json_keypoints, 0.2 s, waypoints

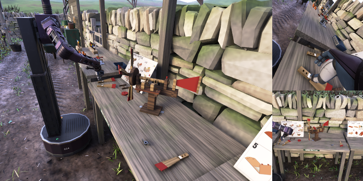R 392 -203 86, 3 -2 -100, 38 93 0, 32, tips 12 17 104, 20 61 105, 5 62 105, -8 33 56, -18 33 50. Base. Camera 266 -1545 617, 31 84 -44, 94 -33 3
{"arm": {"points": [387.9, -200.8, 205.7, 382.2, -226.9, 85.8, 401.8, -178.8, 85.6], "thumb": [12.3, 17.0, 104.2], "index": [19.8, 61.3, 105.0], "middle": [5.3, 61.6, 105.0], "ring": [-8.0, 33.4, 55.7], "little": [-17.6, 32.6, 50.0]}, "base": [0.0, 0.0, 0.000]}

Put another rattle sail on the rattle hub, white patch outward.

{"arm": {"points": [392.2, -199.7, 195.8, 383.3, -224.4, 75.9, 402.6, -176.3, 75.7], "thumb": [12.2, 17.1, 104.2], "index": [19.8, 61.6, 105.0], "middle": [5.4, 61.8, 105.0], "ring": [-8.0, 33.3, 55.8], "little": [-17.9, 33.1, 49.9]}, "base": [0.1, 0.0, 0.000]}
